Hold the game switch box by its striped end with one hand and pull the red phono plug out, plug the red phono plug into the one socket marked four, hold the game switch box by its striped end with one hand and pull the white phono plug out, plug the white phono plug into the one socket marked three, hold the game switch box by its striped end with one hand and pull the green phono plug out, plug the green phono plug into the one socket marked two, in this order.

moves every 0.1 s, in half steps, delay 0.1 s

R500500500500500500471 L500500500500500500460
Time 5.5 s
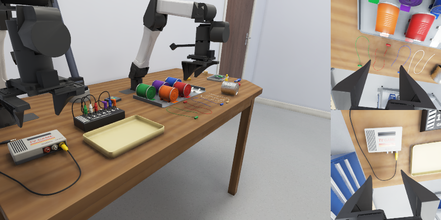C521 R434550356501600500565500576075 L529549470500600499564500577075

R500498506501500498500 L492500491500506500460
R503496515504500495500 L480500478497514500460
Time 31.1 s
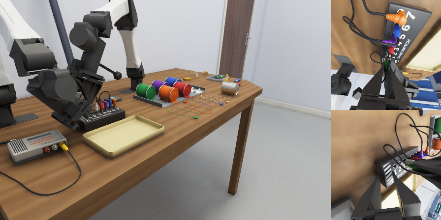C521 R436575406539581543557442558034 L439560415469589466574501433010

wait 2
L506506500501498498500
L510514501504498498500
L508518499
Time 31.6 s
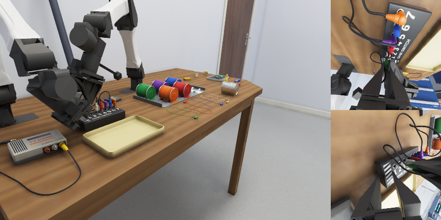C521 R436575406539581543557442558034 L439560415469589466574501433010

L507518498504498498500
L504514498
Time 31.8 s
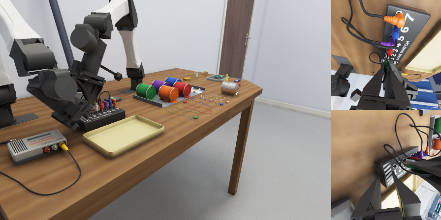C521 R436575406539581543557442558034 L440561415469589467575501434010

L504508498501500498500
hold
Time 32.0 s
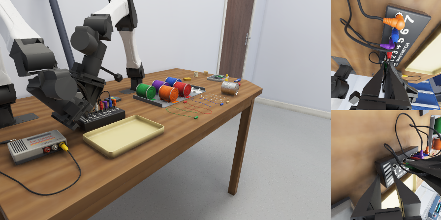C521 R436575406539581543557442558034 L440562415469590468575502434010

hold
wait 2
L505516504504500498500
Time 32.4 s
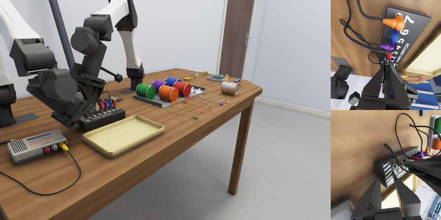C521 R436575406539581543557442558034 L440563415469590468575502434010

L507530511508500496500
L510536519511500493500
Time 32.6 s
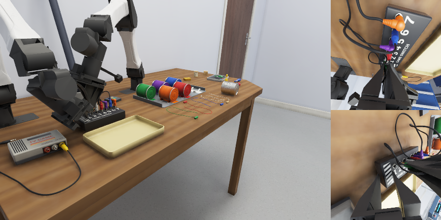C521 R436575406539581543557442558034 L440564415469590469575502434010

L511540527514498493500
L514544536519498493500
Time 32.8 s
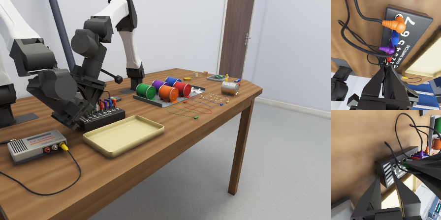C521 R436575406539581543557442558034 L440565415470590469575502434010

L517546543523498491500
L519546549527498489500
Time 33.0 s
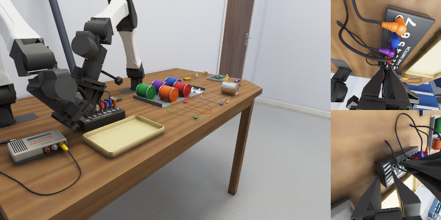C521 R436575406539581543557442558034 L440566416470590469575503434010

L522548552529498488500
L518538541522498490500
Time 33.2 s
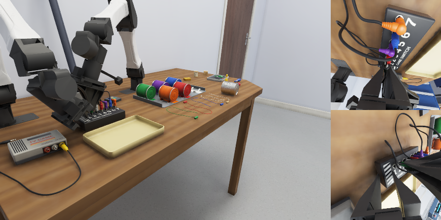C521 R436575406539581543557442558034 L440567416470591471575503434010

L514522527514498493500
L508508509505500497500
L504494495497500500500
L501492493496500499500
L501494493496500499500
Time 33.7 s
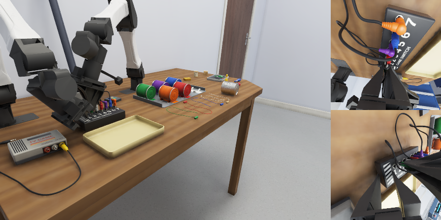C521 R436575406539581543557442558034 L440566415469590469575503434010

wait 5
R451568425444494529510 L504500495498500499514
R454566427446494527506 L504498498
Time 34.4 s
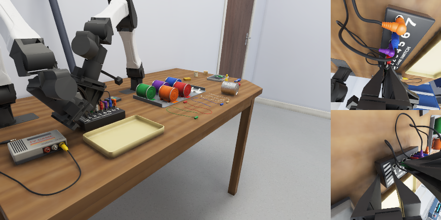C521 R436575406539582543557442558036 L440565415469590468575502434010

R467550446458496519500 L503480500
R474538460469496516500 L504458498
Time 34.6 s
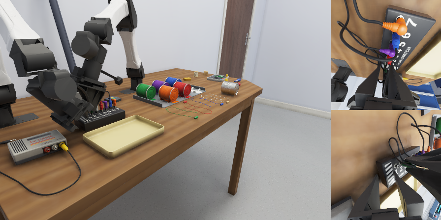C521 R436576406539582543557443558041 L440565415469590469575503434024

R482522475481498510500 L503436500
R485512487491498508500 L505424504
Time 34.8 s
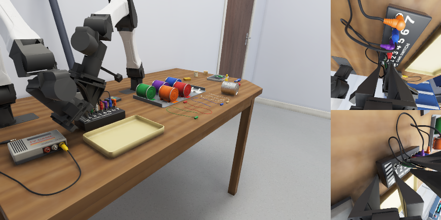C521 R436575406540581543556441558041 L440561415469590468575502434024

R479494485492498506500 L514416517
R474478478 L525420529
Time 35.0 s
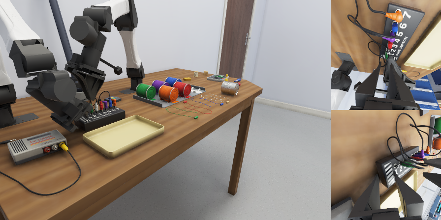C521 R436574405541580544556440557040 L440554416469589468575502434024

R480478480 L522444526
hold
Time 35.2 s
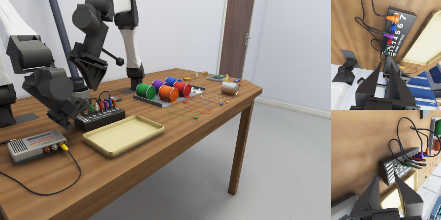C521 R434571404539582543557442559040 L442547419469590468575502434024

hold
hold
